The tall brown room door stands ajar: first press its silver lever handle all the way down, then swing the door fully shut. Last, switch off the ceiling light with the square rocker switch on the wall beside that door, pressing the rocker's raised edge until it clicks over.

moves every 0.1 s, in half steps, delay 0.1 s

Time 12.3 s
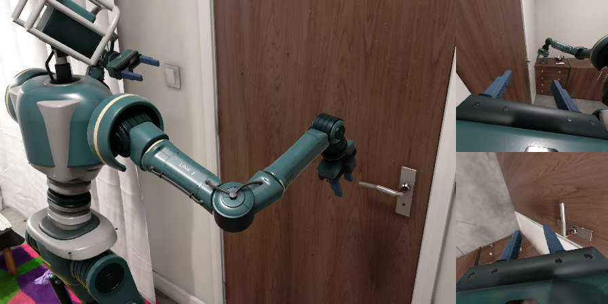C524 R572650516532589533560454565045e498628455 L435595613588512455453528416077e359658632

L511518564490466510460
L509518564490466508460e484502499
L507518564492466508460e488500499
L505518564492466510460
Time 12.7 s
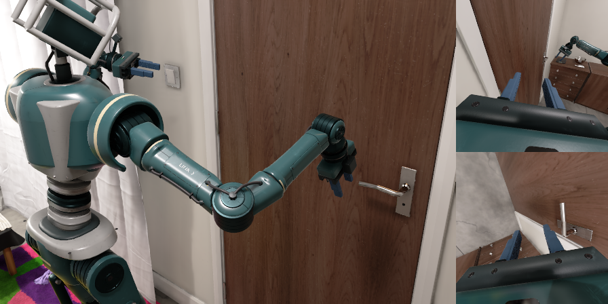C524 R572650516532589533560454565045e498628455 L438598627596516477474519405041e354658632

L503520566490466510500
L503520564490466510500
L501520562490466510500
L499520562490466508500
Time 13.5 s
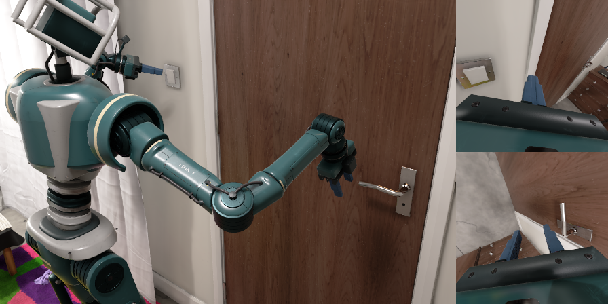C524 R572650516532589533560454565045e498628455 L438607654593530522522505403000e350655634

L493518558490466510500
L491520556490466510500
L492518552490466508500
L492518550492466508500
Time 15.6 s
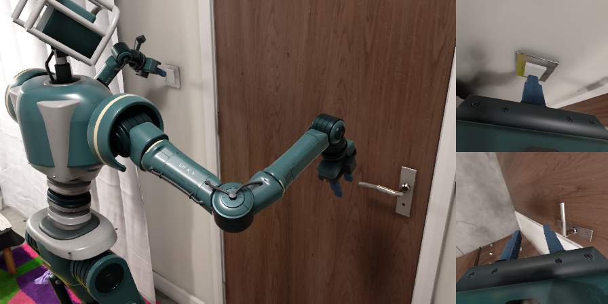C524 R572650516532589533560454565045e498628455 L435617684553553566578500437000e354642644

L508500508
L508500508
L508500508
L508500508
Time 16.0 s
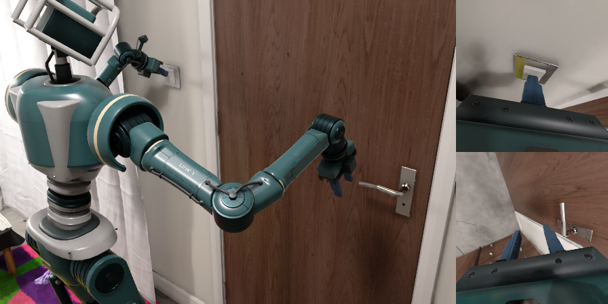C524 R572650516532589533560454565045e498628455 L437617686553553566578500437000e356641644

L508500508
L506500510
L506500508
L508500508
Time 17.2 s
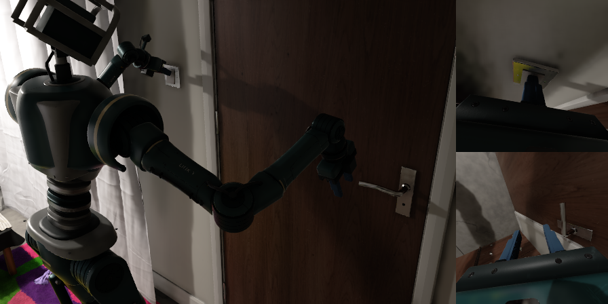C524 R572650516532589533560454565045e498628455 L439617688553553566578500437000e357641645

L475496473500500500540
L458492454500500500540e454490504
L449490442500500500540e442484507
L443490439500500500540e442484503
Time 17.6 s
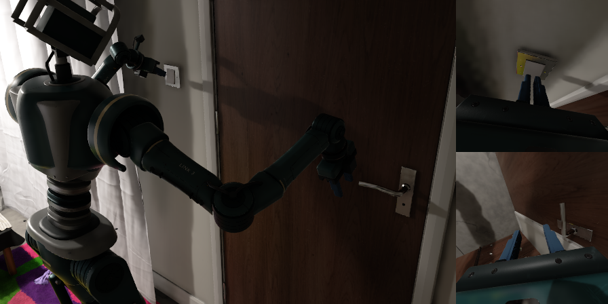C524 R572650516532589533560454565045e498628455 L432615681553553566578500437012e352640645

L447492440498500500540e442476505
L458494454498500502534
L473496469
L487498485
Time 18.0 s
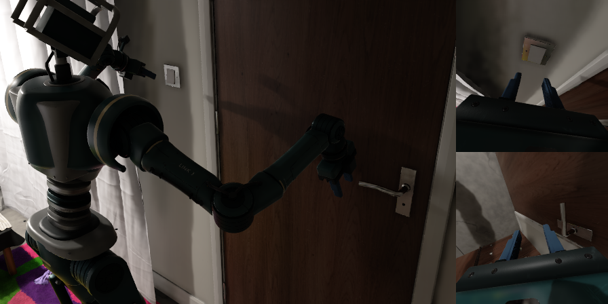C524 R572650516532589533560454565045e498628455 L422614670553553566578500437048e341636646

hold
hold
L500500500
hold
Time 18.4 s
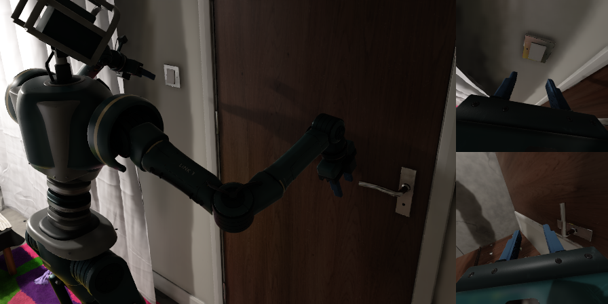C524 R572650516532589533560454565045e498628455 L422613669553553566578500437059e340636646

hold
hold
hold
hold
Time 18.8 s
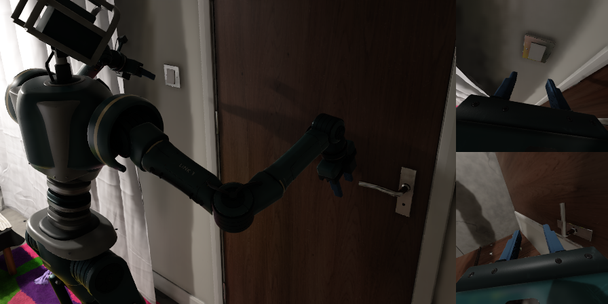C524 R572650516532589533560454565045e498628455 L422613669553553566578500437059e340636646

hold
hold
hold
hold
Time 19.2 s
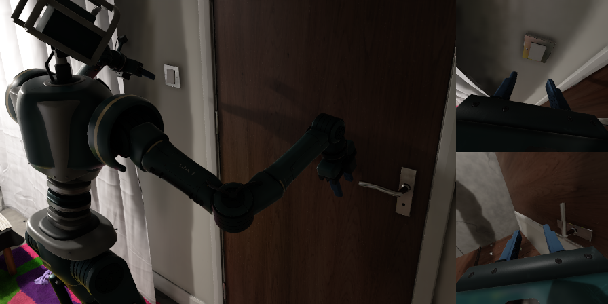C524 R572650516532589533560454565045e498628455 L422613669553553566578500437059e340636646

done
